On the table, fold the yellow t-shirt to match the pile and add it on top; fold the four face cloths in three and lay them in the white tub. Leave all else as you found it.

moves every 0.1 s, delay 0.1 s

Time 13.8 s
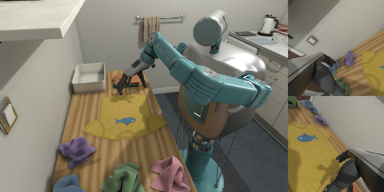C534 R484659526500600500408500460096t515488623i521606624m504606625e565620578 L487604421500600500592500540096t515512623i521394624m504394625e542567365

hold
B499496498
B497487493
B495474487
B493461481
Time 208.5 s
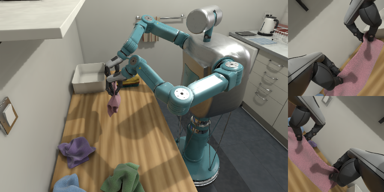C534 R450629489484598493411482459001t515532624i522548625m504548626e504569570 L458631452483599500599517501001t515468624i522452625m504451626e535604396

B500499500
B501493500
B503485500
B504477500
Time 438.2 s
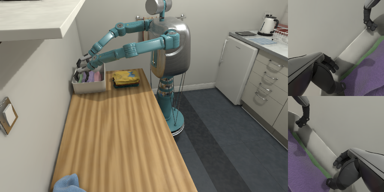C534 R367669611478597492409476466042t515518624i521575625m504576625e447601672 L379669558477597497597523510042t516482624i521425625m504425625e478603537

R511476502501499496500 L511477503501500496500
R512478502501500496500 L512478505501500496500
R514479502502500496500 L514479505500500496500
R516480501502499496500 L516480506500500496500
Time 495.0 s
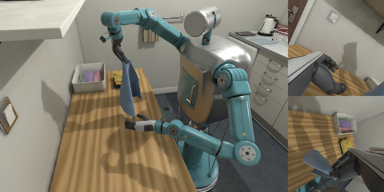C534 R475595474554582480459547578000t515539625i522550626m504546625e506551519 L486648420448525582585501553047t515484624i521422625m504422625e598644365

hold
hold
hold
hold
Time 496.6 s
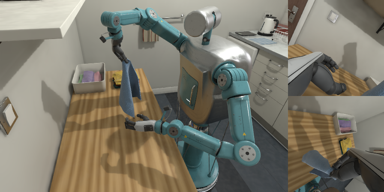C534 R475595474554582480459547578000t515539625i522550626m504546625e506551519 L486648420448525582585501553047t515484624i521422625m504422625e598644365

hold
hold
hold
hold
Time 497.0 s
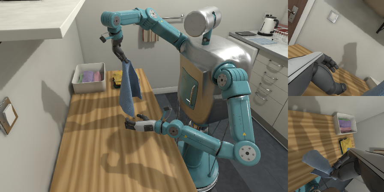C534 R475595474554582480459547578000t515539625i522550626m504546625e506551519 L486648420448525582585501553047t515484624i521422625m504422625e598644365

hold
hold
hold
hold
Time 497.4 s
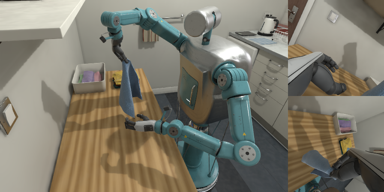C534 R475595474554582480459547578000t515539625i522550626m504546625e506551519 L486648420448525582585501553047t515484624i521422625m504422625e598644365

hold
hold
hold
hold
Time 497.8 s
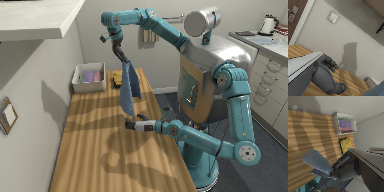C534 R475595474554582480459547578000t515539625i522550626m504546625e506551519 L486648420448525582585501553047t515484624i521422625m504422625e598644365

hold
hold
hold
hold
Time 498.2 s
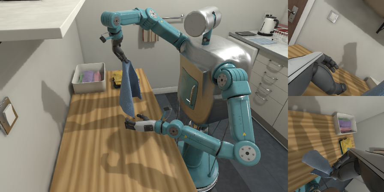C534 R475595474554582480459547578000t515539625i522550626m504546625e506551519 L486648420448525582585501553047t515484624i521422625m504422625e598644365

hold
hold
hold
hold
hold
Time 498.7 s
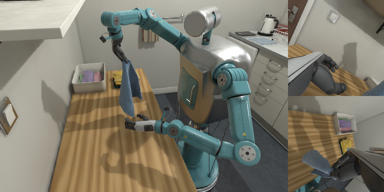C534 R475595474554582480459547578000t515539625i522550626m504546625e506551519 L486648420448525582585501553047t515484624i521422625m504422625e598644365

hold
hold
hold
hold
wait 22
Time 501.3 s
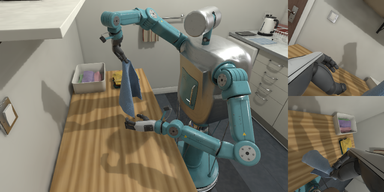C534 R475595474554582480459547578000t515539625i522550626m504546625e506551519 L486648420448525582585501553047t515484624i521422625m504422625e598644365

hold
hold
hold
hold
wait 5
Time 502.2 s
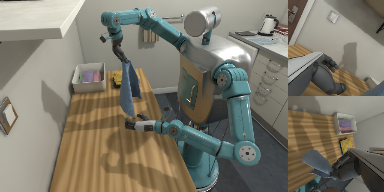C534 R475595474554582480459547578000t515539625i522550626m504546625e506551519 L486648420448525582585501553047t515484624i521422625m504422625e598644365

hold
hold
hold
hold
hold
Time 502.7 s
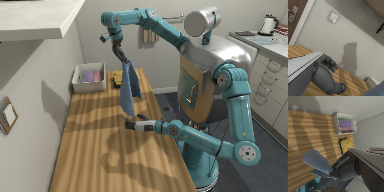C534 R475595474554582480459547578000t515539625i522550626m504546625e506551519 L486648420448525582585501553047t515484624i521422625m504422625e598644365

hold
hold
hold
hold
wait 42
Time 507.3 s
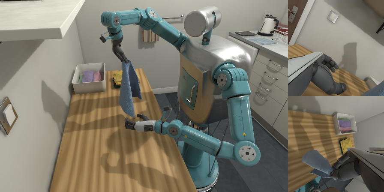C534 R475595474554582480459547578000t515539625i522550626m504546625e506551519 L486648420448525582585501553047t515484624i521422625m504422625e598644365

hold
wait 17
L506497507500501500500t500499500i500501500m500501500
L512493515500502500500t500497500i500502500e504499499
L518491522500503499500t500490499i500506500m500502500e506501501
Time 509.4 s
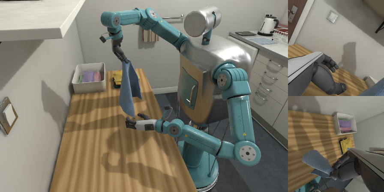C534 R475595474554582480459547578000t515539625i522550626m504546625e506551519 L488647422449525583585501552046t515484624i521423625m504423625e598644365

L521491527500504499500t500498500i500501500m500500501e507504504
L520491529500505500500t500502500m500500501
L518492528500505500500
L514493527500504500500
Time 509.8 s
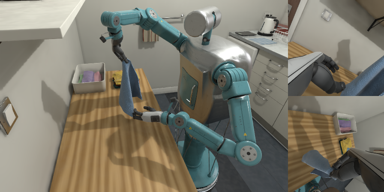C534 R475595474554582480459547578000t515539625i522550626m504546625e506551519 L496643433454525585588500547042t515481624i521425625m504423626e601646367

L511495526500504500500
L507497525500504500500
L504499524500504499500
L500500523500503499500
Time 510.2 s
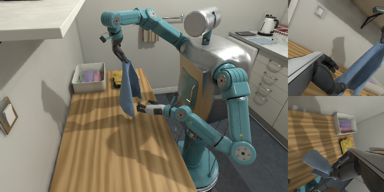C534 R475595474554582480459547578000t515539625i522550626m504546625e506551519 L501641444459525588591500542043t515482624i521424625m504423626e600650371

L497501522500502500500
L495504521
L495506521
L496507520
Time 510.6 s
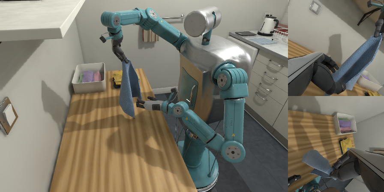C534 R475595474554582480459547578000t515539625i522550626m504546625e506551519 L500642454461525589592499540044t515482624i521424625m504423626e595656378

L496507519
L496506518e492509515
L495505516
L494504515
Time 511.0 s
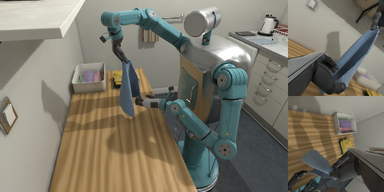C534 R475595474554582480459547578000t515539625i522550626m504546625e506551519 L498645462461526589592499540044t515482624i521424625m504423626e592661387

L494504515
L495504514
L495504511
L495503508
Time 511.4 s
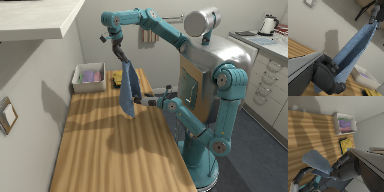C534 R475595474554582480459547578000t515539625i522550626m504546625e506552519 L495647468461526589592499540044t515482624i521424625m504423626e589664393

L497501506
hold
L500500501
hold
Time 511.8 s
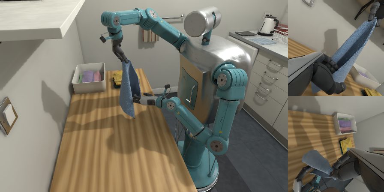C534 R475595474554582480459547578000t515539625i522550626m504546625e506552519 L494647470461526589592499540044t515482624i521424625m504423626e588665396

hold
hold
hold
hold
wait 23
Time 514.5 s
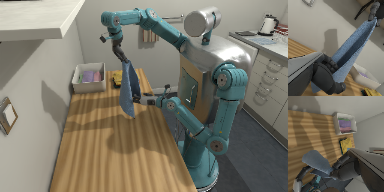C534 R475595474554582480459547578000t515539625i522550626m504546625e506552519 L494647470461526589592499540044t515482624i521424625m504423626e588665396

hold
hold
hold
hold
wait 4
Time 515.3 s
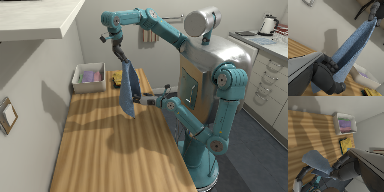C534 R475595474554582480459547578000t515539625i522550626m504546625e506552519 L494647470461526589592499540044t515482624i521424625m504423626e588665396

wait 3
Lt500496500i500503500m500505499
Lt500495500i500504500m500506499
Li500504500
Lt500496500i500504500m500505500
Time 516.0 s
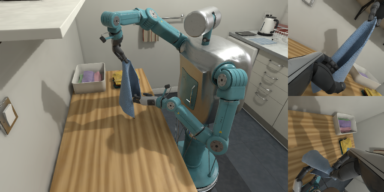C534 R475595474554582480459547578000t515539625i522550626m504546625e506552519 L494647470461526589592499540038t515480624i521427625m504427625e588665396

Li500504500
Lt500497500i500504500m500504500
Lt500497500i500504500m500504500
Lt500496500i500504500m500504500
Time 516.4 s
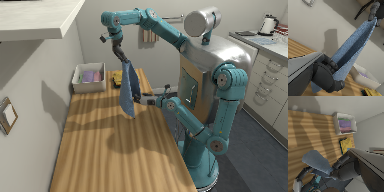C534 R475595474554582480459547578000t515539625i522550626m504546625e506552519 L494647470461526589592499540029t515476624i521431625m504432625e588665396

Li500504500m500504500
Lt500496500i500504500m500504500
Lt500496500i500504500m500504500
Lt500496500i500504500m500504500
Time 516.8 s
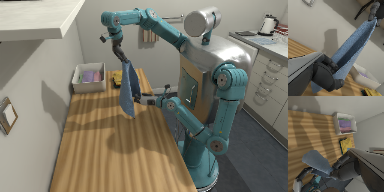C534 R475595474554582480459547578000t515539625i522550626m504546625e506552519 L494647470461526589592499540020t516472624i521436625m504437625e588665396

Lt500496500i500504500m500505500
Lt499496500i500504500m500505500
Lt499496500i500505500m500505500
Lt500496500i500505500m500505500
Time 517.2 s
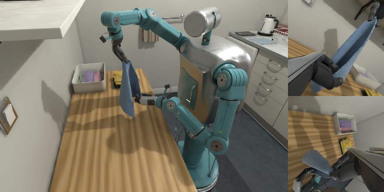C534 R475595474554582480459547578000t515539625i522550626m504546625e506552519 L494647470461526589592499540010t515467624i521441625m504443625e588665396

Lt500496500i500505500m500505500
Lt500496500i500505500m500505500
Lt500495500i500506500m500505500
Lt500493500i500507499m500506500
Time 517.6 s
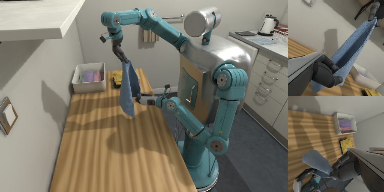C534 R475595474554582480459547578000t515539625i522550626m504546625e506552519 L494647470461526589592499540002t515465625i521446626m504448626e588665396

Lt501494498i500505498m500503498
Lt502476491i498516494m501510495
Lt505461481i497524488m502516491
Lt506454475i496528484m502518490
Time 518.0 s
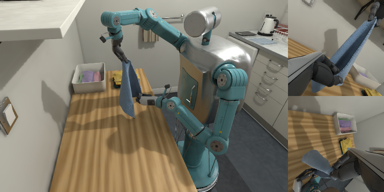C534 R475595474554582480459547578000t515539625i522550626m504546625e506552519 L494647470461526589592499540001t515466626i522450625m504449627e588665396

hold
hold
hold
hold
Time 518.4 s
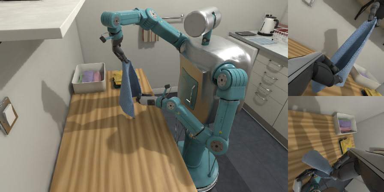C534 R475595474554582480459547578000t515539625i522550626m504546625e506552519 L494647470461526589592499540000t515464625i521450626m504450627e588665396

R500500501
hold
hold
hold
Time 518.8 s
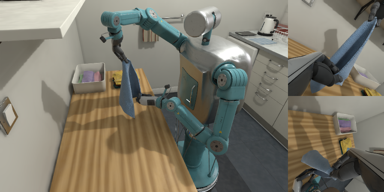C534 R475595474554582480459547578000t515539625i522550626m504546625e506551519 L494647471461525589592499540000t515463625i521449626m504451627e588665396

hold
hold
hold
hold
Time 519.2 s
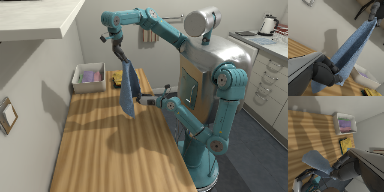C534 R475595474554582480459547578000t515539625i522550626m504546625e506551520 L494647470461525589592499540000t515463625i521449626m504451627e588665396

hold
hold
hold
hold
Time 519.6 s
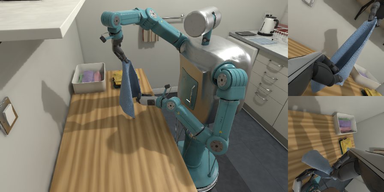C534 R475595474554582480459547578000t515539625i522550626m504546625e506551520 L494647470461526589592499540000t515463625i521449626m504451627e588665396

hold
hold
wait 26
R498501502500498501500 L498499496497500499500
R496503504500495503500 L497498491493501499500
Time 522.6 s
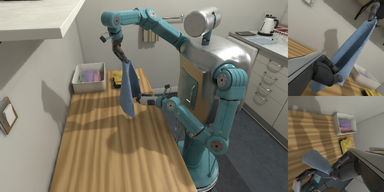C534 R475595474554582480458547578000t515539625i522550626m504546625e506551519 L494647470461526588592499540000t515463625i521449626m504451627e588665396

R494504507500493506500e503492509 L496497487490501499500
R492504508499492507500e504490512 L496496485488501498500
R493504508499491507500 L496494484487501497500
R493505508499490508500 L495493483486501497500
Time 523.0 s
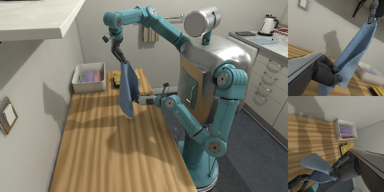C534 R472597477549586485446543572000t515539625i522550626m504546625e506549523 L493646464463540584592503539000t515463625i521449626m504450627e582661390

R494505507500490508500 L494492483486501497500
R495504506500490507500 L495490484486501498500
R495504505499491507500 L495488484486501498500
R496504505499491508500 L495487484487501497500e476479484
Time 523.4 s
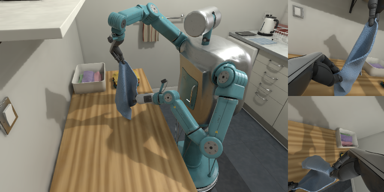C534 R469599480541591492432537563000t515539625i522550626m504546625e507546529 L491643457466558574593508536000t515462625i521449626m504450627e573655382

R496504505500490508500 L495486484487502497500
R497503504500490508500 L495485484486502497500
R497502503499490507500 L495483484486501497500
R498502502499490507500 L495482484487501498500
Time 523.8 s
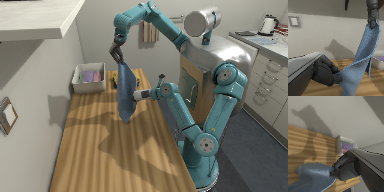C534 R467601482531595496419528552000t515539625i522550626m504546625e508544534 L489638449470573562594511532000t515462625i521449626m504451627e563646377

R498501500499491507500 L494481484487501498500
R499500499500491508500 L494479484486501498500
R499500499500490508500 L494478485486501497500
R500500500499490507500 L495477485487501497500
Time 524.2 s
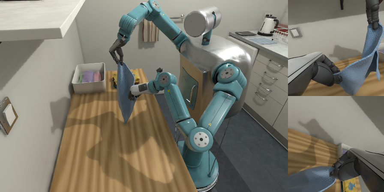C534 R466601482521598500410519540000t515539625i522550626m504546625e510543539 L486630442473585546595515528000t515462625i521449626m504450627e554636374

R500500499499491506500e506495508 L496476485487501498500
R501499498499492506500 L495476485488501498500
R501498496500492507500 L495477486488501498500
R501497495500491507500 L495476487488501498500e486470499
